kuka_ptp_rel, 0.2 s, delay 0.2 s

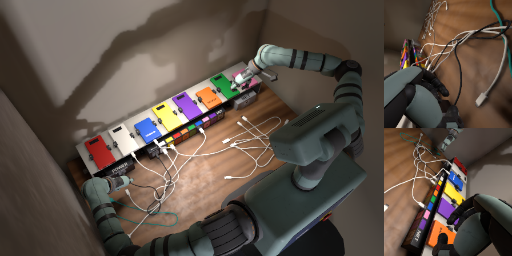R joints 67 72 -63 97 127 -63 -27, 498 -223 1043, 9 -3 -100, 26 97 0, 10, tips 15 24 90, 14 55 91, 5 37 63. L joints 21 55 -17 77 120 -85 -77, 464 375 871, 30 -1 -95, 4 100 0, 10, tips 15 -24 91, 14 -56 91, 6 -37 62. Torso joints 317. Base. Camera -86 446 2074, 44 -32 -84, -56 -83 2

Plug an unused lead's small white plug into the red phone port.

R: GRIP(9.5)
L: PTP_REL {A1 -0.30, A2 -1.52, A3 -0.28, A4 -1.65, A5 -0.77, A6 0.31, A7 -2.13}
L: GRIP(11.5)
L: SET_thumb({thumb_x -0.3, thumb_y 1.4, thumb_z -0.1})
L: SET_index({index_x -0.4, index_y -0.9, index_z 0.1})
